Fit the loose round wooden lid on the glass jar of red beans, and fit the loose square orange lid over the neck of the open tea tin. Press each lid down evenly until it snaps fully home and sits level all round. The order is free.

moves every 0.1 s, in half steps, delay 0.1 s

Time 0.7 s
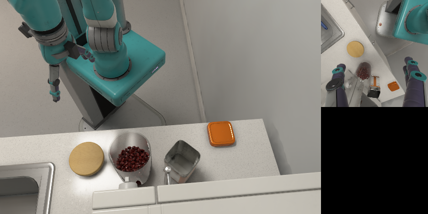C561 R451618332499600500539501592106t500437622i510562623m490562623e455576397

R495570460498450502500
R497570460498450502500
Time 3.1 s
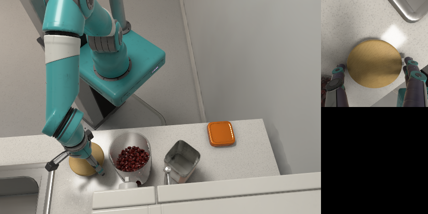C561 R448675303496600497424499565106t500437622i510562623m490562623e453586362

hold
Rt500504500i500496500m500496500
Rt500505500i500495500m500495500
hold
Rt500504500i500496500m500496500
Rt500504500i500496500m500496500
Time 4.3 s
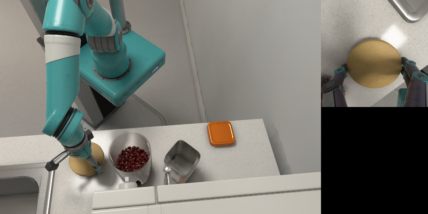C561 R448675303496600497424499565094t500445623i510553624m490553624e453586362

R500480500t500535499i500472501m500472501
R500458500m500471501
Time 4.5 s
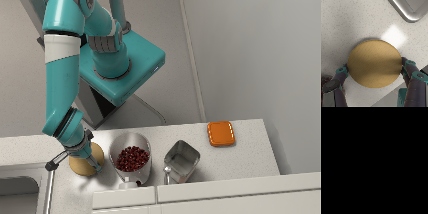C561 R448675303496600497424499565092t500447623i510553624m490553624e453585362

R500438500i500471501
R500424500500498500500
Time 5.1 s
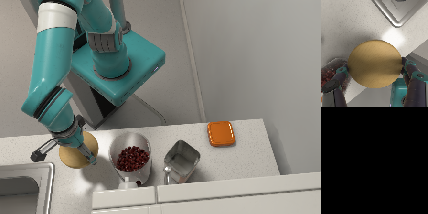C561 R448652303496600496420500560091t500447623i510553624m490553624e454582370

R524420496502438500500
R539430493502438500500
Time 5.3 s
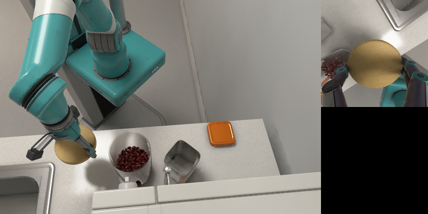C561 R449643303497600496410499544091t500447623i510553624m490553624e454581371

R557448488502436500500
R571466485500436500500
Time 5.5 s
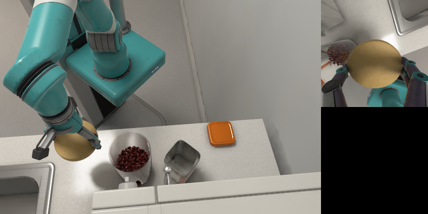C561 R453635302498600496402499522091t500447623i510553624m490553624e455581370

R579482485500438498500
R579494485500440498500
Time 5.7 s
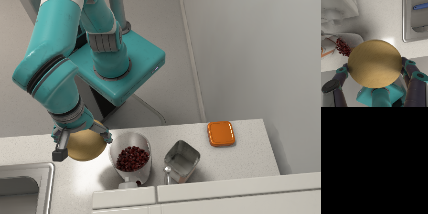C561 R461631301499600496400498498091t500447623i510553624m490553624e457582368

R571502487500446500500
R563502488498454500500
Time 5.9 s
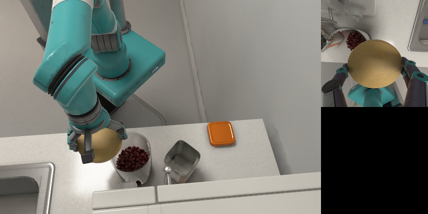C561 R469630299500600496403499475091t500447623i510553624m490553624e460583366

R551502491498462498500
R539500493500470498500
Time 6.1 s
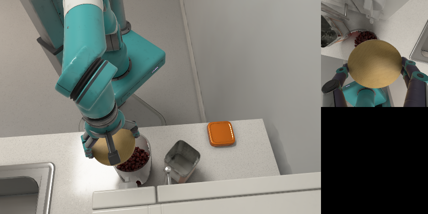C561 R476630298500600495409498458091t500447623i510553624m490553624e463585364

R520500495500484498500
R508500499
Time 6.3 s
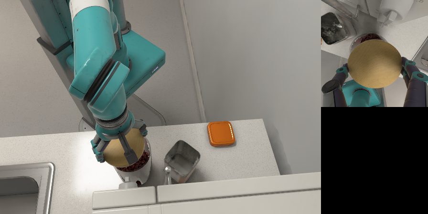C561 R481630297501600496415499448091t500447623i510553624m490553624e464586363

hold
hold
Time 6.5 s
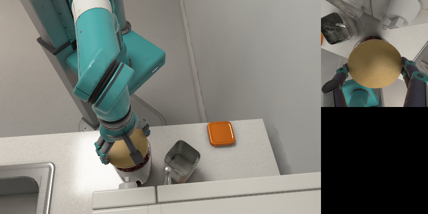C561 R482630297502600495416499446091t500447623i510553624m490553624e465586362

R506508496500496500500
R510516497500492500500
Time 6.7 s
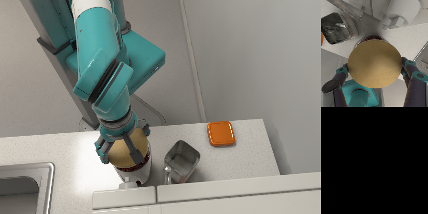C561 R482630297502600495416499446091t500447623i510553624m490553624e465586363

R508518499
R504514498
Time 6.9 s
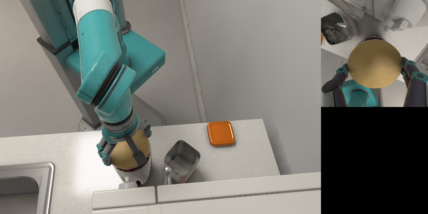C561 R483632297502600495417499444091t500447623i510553624m490553624e465586362

R500512500
R500512500
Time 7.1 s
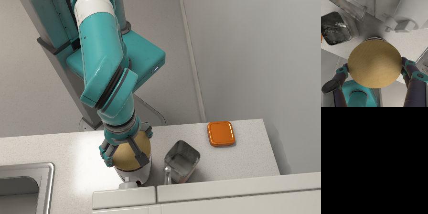C561 R483634297502600495418499443091t500447623i510553624m490553624e465586362

R500514500
R500516500
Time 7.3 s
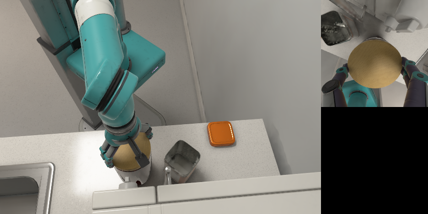C561 R483635297502600495418499443091t500447623i510553624m490553624e465586362

R500514500
R500518500
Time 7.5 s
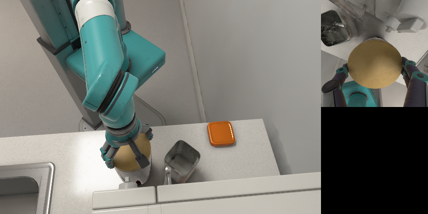C561 R483636297502600495418499443092t500447623i510553624m490553624e465586363

hold
hold
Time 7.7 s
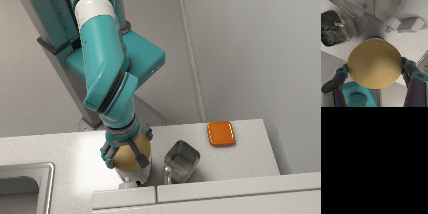C561 R483637297502600495418499443092t500447623i510553624m490553624e465586363

hold
R500508500t500518502i500486502m500486502
R500502500t500501500i500500501m500500501
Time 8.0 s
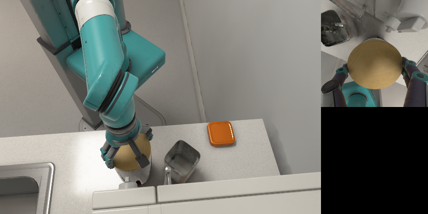C561 R483637297502600495418499443092t500447623i510553624m490553624e465586363

Rt500498500i500501500m500501500
Rt500497500i500502500m500502500
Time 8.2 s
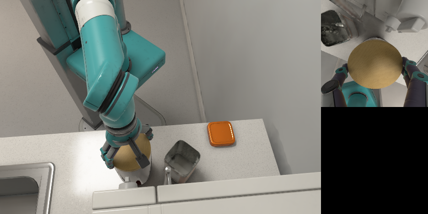C561 R483636297502600495418499443094t500446623i510555624m490555623e465586363

Rt500497500i500503500m500503500
Rt500492500i500507500m500507500
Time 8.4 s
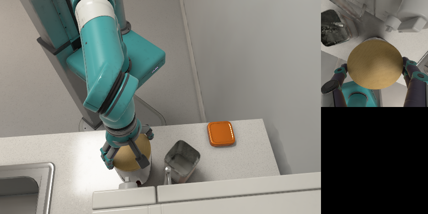C561 R483637297502600495418499443099t500443622i510556623m490556623e465586363

hold
hold
R500478500
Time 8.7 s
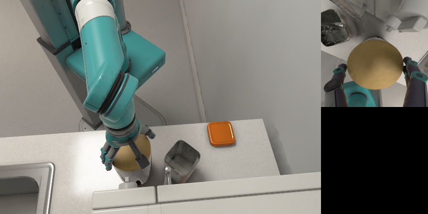C561 R483637297502600495418499443106t500437623i510562623m490562623e465586363

R500454500500498500500
R504436500500490502500
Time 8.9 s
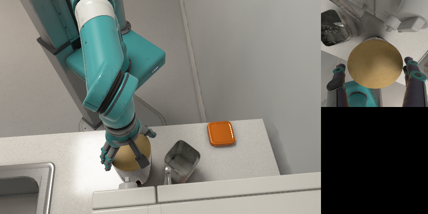C561 R483635297502600495418499443106t500436622i510563623m490563623e465586363

R514432505500480506500
R549460519502474506500
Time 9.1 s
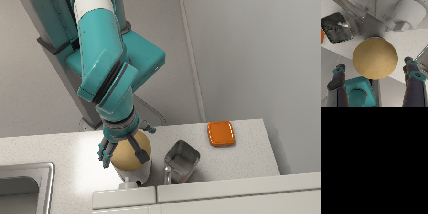C561 R484628297502600495419499441106t500436622i510563623m490563623e466587361

R582496532502470506500
R596522538502468506500
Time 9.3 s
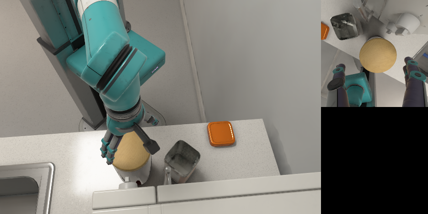C561 R488623299500600495425497434106t500436622i510563623m490563623e468588360

R596534538504468506500
R594540538504468506500
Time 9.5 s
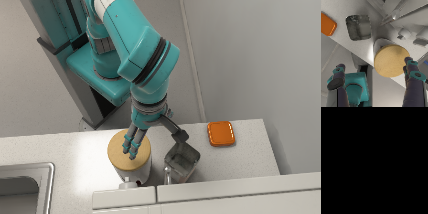C561 R498625303498600496434495425106t500436622i510563623m490563623e473587362

R594544536502468506500
R594544538504468506500
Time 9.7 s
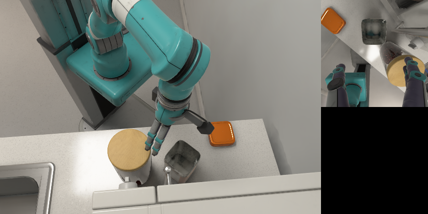C561 R508629307495600496444494418106t500436622i510563623m490563623e477588364

R592544536504468506500
R592546534504468504500
